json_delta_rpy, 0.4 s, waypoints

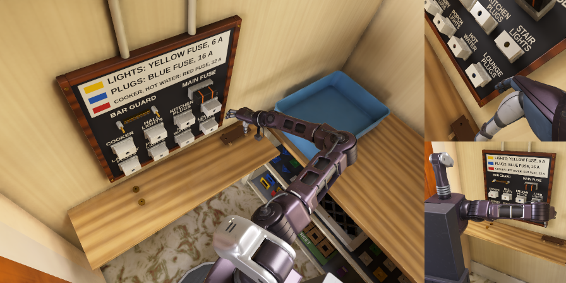R 417 -514 985, 29 -5 -96, 95 11 28, 81, tips 12 -11 103, 20 89 104, 5 90 105, -8 34 56, -18 33 50. Base. Camera 95 136 1906, 31 -46 -83, -76 -65 8

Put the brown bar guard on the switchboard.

{"arm": {"position": {"x": 25.5, "y": -70.3, "z": -132.4}, "rotation": {"roll": 3.2, "pitch": 11.8, "yaw": -19.1}, "thumb": {"thumb_x": 0.8, "thumb_y": -0.6, "thumb_z": 0.3}, "index": {"index_x": -0.3, "index_y": 0.7, "index_z": -0.3}, "middle": {"middle_x": 0.6, "middle_y": 0.1, "middle_z": -0.1}, "ring": {"ring_x": 0.0, "ring_y": -0.1, "ring_z": 0.0}, "little": {"little_x": 0.7, "little_y": 0.2, "little_z": 0.0}}, "base": {"forward": 0.2, "left": 0.0, "turn_left": 0.0}}
